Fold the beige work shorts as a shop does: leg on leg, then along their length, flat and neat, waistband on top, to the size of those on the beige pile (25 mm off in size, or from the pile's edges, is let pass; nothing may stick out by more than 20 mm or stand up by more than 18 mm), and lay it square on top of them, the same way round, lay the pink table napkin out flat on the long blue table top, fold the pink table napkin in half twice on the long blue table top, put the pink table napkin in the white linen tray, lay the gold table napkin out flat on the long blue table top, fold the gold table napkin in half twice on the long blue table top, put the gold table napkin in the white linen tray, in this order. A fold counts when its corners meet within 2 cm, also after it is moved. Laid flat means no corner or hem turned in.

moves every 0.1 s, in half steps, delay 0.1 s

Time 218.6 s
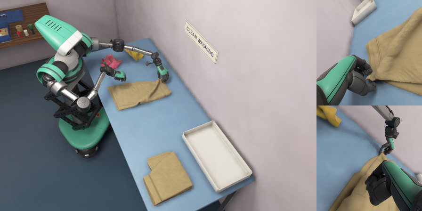C551 R430860611507600504590492542000t521544580i517548625m506544574r490540566l478539560e374828520 L513872629501600498435502576029t515475625i521431626m504431625r488430621l473428609e420818677

R538502504 L496504504504498502500
R538504504 L498502504502496502500
R538504506 L496502504502496504500
R538506506 L496502504504498504500
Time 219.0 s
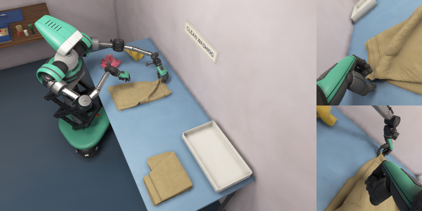C551 R438860612507600504590492542000t521544580i517548625m506544574r490540566l478539560e376827523 L512873630500600500433499575029t515475625i521431626m504431625r488430621l473428609e420818678

R538506506 L496502504504498502500
R536508506 L496504506502498502500
R536510506 L497504508
R536512506 L497504508
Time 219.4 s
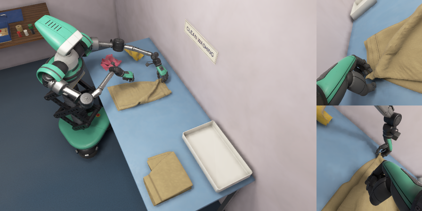C551 R445862613507600504590492542000t521544580i517548625m506544574r490540566l478539560e378826527 L512874631498600503433497574029t515475625i521430626m504431625r488430621l473428609e420818678

R532514504 L496504506
R524516504 L498504506i500501499
R516514503 L499504508
R510512503
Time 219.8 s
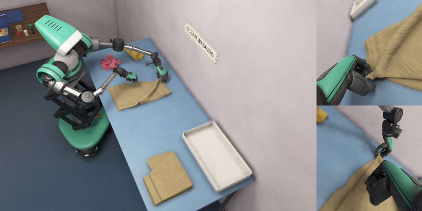C551 R452865614507600504590492542000t521544580i517548625m506544574r490540566l478539560e380826531 L511874632498600502433497574030t515475625i521430625m504431625r488430621l473428609e419818679

L500502504
Li500502500
hold
hold
R502502500
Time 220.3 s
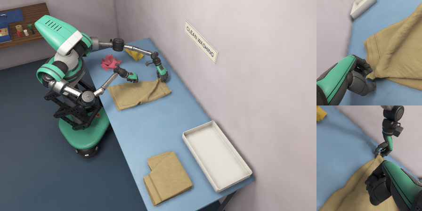C551 R454866615508600504590491542000t521544580i517548625m506544574r490540566l478539560e380826532 L511874633498600502433497574030t515475625i521430625m504431625r488430621l473428609e419818679

R504506502 Li499502500
R504510502e498510506
R506512502
R510514501
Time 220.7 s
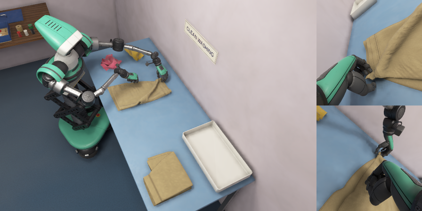C551 R454868615507600504590492542000t521544580i517548625m506544574r490540566l478539560e380827533 L511874633498600502433497574029t515475625i521431625m504431625r488430621l473428609e419818679

R510516503500500498500 Li500501500
R510516503
R510516503
R510514503
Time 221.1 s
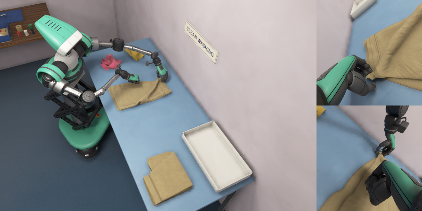C551 R456871615508600504590491542000t521544580i517548625m506544574r490540566l478539560e380828535 L511874633498600502433497574029t515475625i521431625m504431625r488430621l473428609e419818679

R508514501
R506510502
R506506502
hold
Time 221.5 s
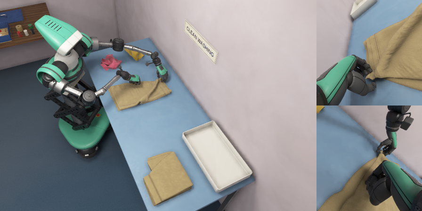C551 R458874616508600504590491542000t521544580i517548625m506544574r490540566l478539560e380829536 L511874633498600502433497574029t515475625i521431625m504431625r488430621l473428609e419818679

hold
R500500500 Li500501501
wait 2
Li500501500
R500502500 Li500501499
hold
R500502500
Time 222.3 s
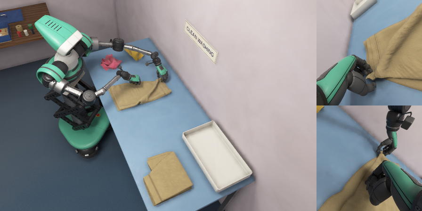C551 R458874616508600504590491542000t521544580i517548625m506544574r490540566l478539560e380829537 L511874633498600502433497574029t515475625i521431626m504431625r488430621l473428609e419818679

R500502500
hold
R500502500
hold
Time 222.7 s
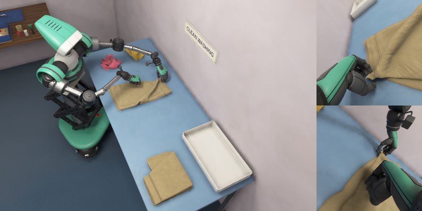C551 R458875616508600504590491542000t521544580i517548625m506544574r490540566l478539560e380829537 L511874633498600502432497574029t515475625i521431625m504431625r488430621l473428609e419818679

R500502500 Li499501500
R500502500
hold
R500502502
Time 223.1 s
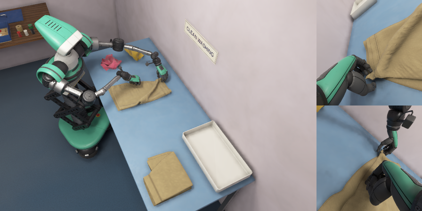C551 R458875616508600504590491542000t521544580i517548625m506544574r490540566l478539560e380829537 L511874633498600502433497574029t515475625i521431625m504431625r488430621l473428609e419818679

R500502502
R500502500
R500502500
hold
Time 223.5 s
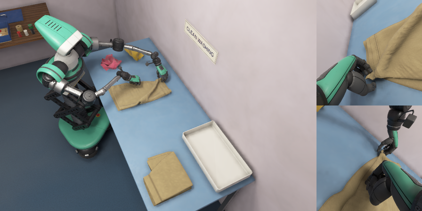C551 R458876616508600504590491542000t521544580i517548625m506544574r490540566l478539560e380829537 L511874633498600502433497574029t515475625i521431626m504431625r488430621l473428609e419818679

R500502500 Li500500499
R500504500
hold
R500498500 L500500500500500500500
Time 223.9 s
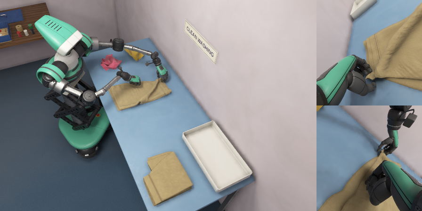C551 R458876616508600504590491542000t521544580i517548625m506544574r490540566l478539560e380830537 L511874633498600502433497574030t515475625i521430625m504431625r488430621l473428609e419818679

hold
Li500501501
hold
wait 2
R498500502i500499500
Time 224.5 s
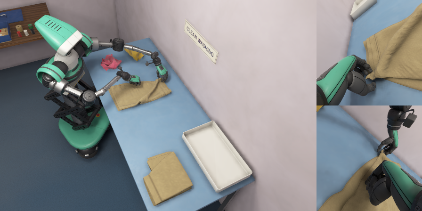C551 R458876616508600504590491542000t521544580i517548625m506544574r490540566l478539560e380829537 L511874633498600502433497574029t515475625i521431626m504431625r488430621l473428609e419818679

R496500504 Li501501500
R494500506
R494500506
R493500508i500501500
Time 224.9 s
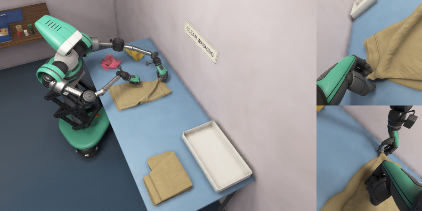C551 R458876617508600504590491542000t521544580i517547624m506544574r490540566l478539560e380830537 L511874633498600502433497574029t515475625i522431626m504431625r488430621l473428609e419818679

R491500511
R491500511 Li499500500
R491500511
R491500509
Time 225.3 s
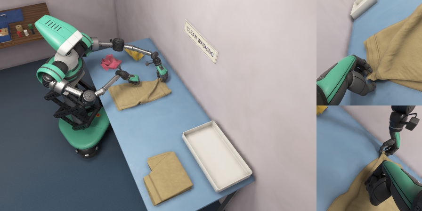C551 R456876618508600504590491542000t521544580i518546624m506544574r490540566l478539560e380830537 L511874633498600502432497574029t515475625i522431626m504431625r488430621l473428609e419818679

R491500509
R493502508i499503501 Li500500499
R493500510
R493500508i499504501
